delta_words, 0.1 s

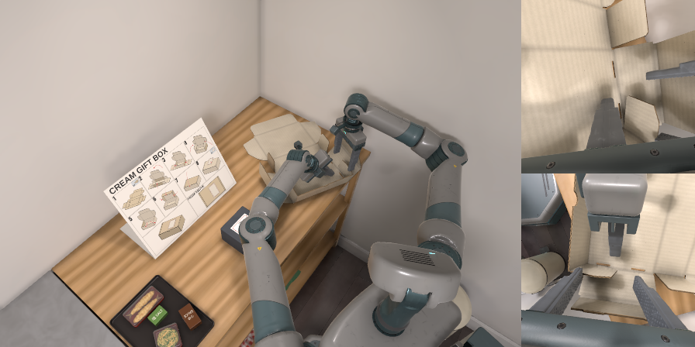R 322 1096 967, 1 100 -2, -42 2 91, 91. L 279 1165 956, 57 73 38, 67 -68 30, 0. Base. Camera 1182, 0 77 63, 100 0 0

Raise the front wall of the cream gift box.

R left 13 down 16 away 29 tipaway 2 close 1 L down 10 near 1 tipnear 1 tipleft 1 B500500500
